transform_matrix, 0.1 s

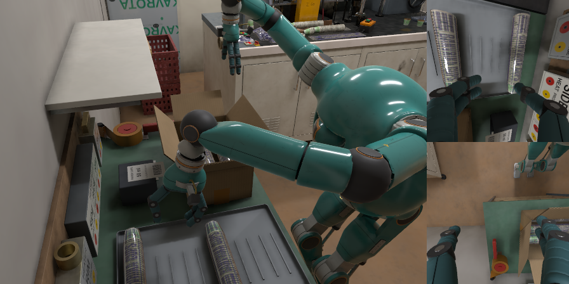R 354 -383 283, 0 -2 -100, 0 100 -2, 126, tips 0 -75 146, 12 74 147, -12 74 147. L 659 218 168, 27 0 -96, 96 0 27, 56, tips 0 37 145, 12 -36 146, -12 -36 147. Base. Camera 699 753 727, -20 -81 -56, -97 24 0
right matrix: -1.000 -0.004 -0.004 0.354 -0.004 1.000 -0.020 -0.383 0.004 -0.020 -1.000 0.283; gripper: 0.126; thumb: 0.000 -0.075 0.146; index: 0.012 0.074 0.147; middle: -0.012 0.074 0.147
left matrix: -0.002 0.962 0.275 0.659 1.000 0.002 0.002 0.218 0.002 0.275 -0.962 0.168; gripper: 0.056; thumb: 0.000 0.037 0.145; index: 0.012 -0.036 0.146; middle: -0.012 -0.036 0.147
base: 0.000 0.000 0.000

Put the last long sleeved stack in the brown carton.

left matrix: -0.002 0.948 0.318 0.699 1.000 0.001 0.005 0.231 0.005 0.318 -0.948 0.132; gripper: 0.055
